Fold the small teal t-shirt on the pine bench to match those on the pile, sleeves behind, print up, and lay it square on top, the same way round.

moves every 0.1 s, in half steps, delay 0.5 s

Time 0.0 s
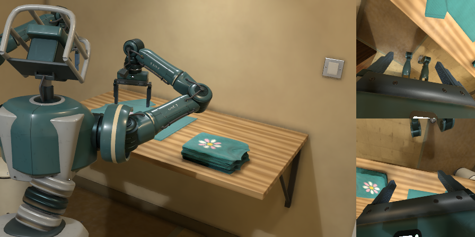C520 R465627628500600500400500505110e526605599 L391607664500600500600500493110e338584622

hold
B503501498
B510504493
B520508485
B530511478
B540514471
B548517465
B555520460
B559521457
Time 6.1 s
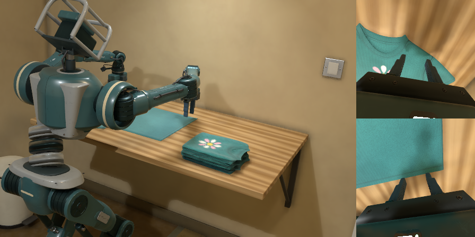C520 R524673739500600500548500588051e518615664 L429673791500600500548500588052e371609744

R499516501 L503516500
R497524503 L503522500
R497526503503502500500 L503524500
R497524503 L501524501
R499520501500500500500 L501520501
R499512501 L500512500
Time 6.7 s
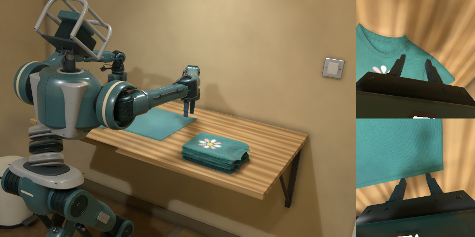C520 R524674739500600500548500588051e518616664 L429674791500600500548500588052e371610744

L500506500
hold
hold
hold
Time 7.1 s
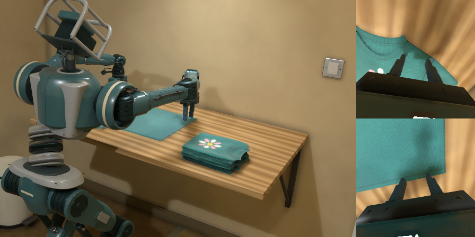C520 R523679739500600501548499588051e518618664 L430678791500600500548500588052e372613744

R500502500 L500502500
R500506500 L500504500
R500508500 L500508500
R500508500 L500508500
R500506500 L500506500
R500506500 L500506500
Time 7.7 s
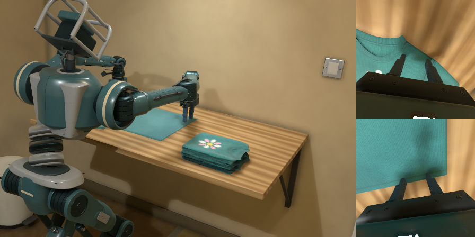C520 R523680739500600500548500588051e518619664 L430680791500600500548500588052e372613744

R500506500 L500506500
R500506500 L500508500
R500506500 L500506500
R499506501500500500497 L500506500500500500497
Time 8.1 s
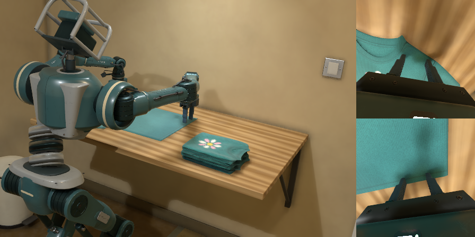C520 R523681739500600500548500588051e518620664 L430681791500600500548500588052e372614744

R500508500 L500508500
R500508500 L500508500
R500508500 L500510500
hold
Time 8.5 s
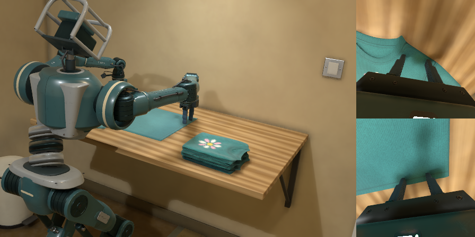C520 R523682739500600500548500588051e518620664 L430682791500600500548500588052e372614744

hold
R500508500500500500495 L500508500500500500495
hold
hold
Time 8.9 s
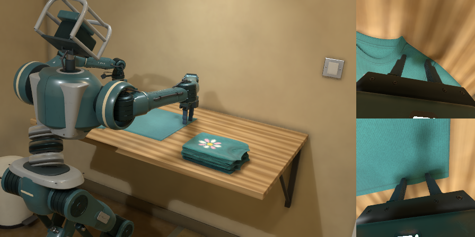C520 R523683739500600501548499588049e518620664 L430683791500600500548500588049e372615744

R501510501
R501508501500500500494 L501510501500500500494
hold
L500508500
hold
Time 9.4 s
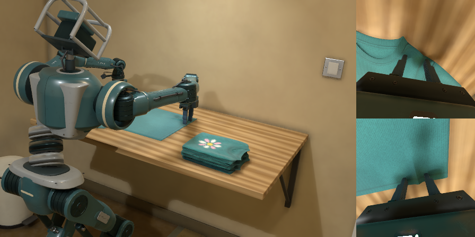C520 R523683739500600501548499588044e518620664 L430683791500600500548500588044e372615744

R501508501500500500494 L499510501500500500495
hold
hold
L500508500
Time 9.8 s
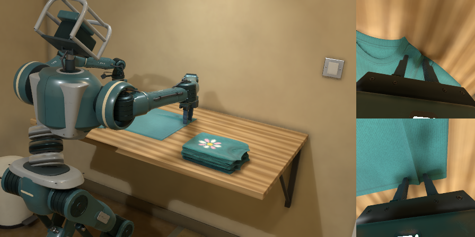C520 R523683739500600501548499588038e518620664 L430683791500600500548500588038e372615744

R500510500500500500495 L500508500500500500494
hold
R500508500 L500510503
hold
R501508501499500501494 L499508501500500500494
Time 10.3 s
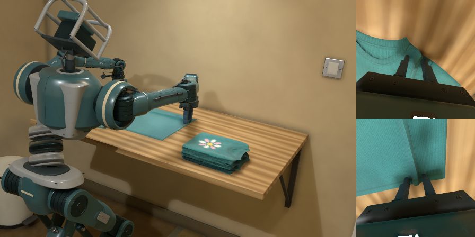C520 R523683739500600501548499588032e518620664 L430683791500600500548500588033e372615744

hold
hold
hold
R500510500500500500494 L499510501500500503494
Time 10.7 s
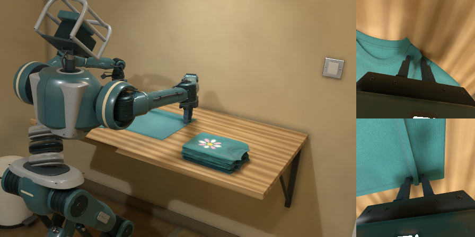C520 R523683739500600501548499588027e518620664 L430683791501600500548500588028e372615744

hold
R501508499
hold
R500510500500500500494 L500508500500500500495
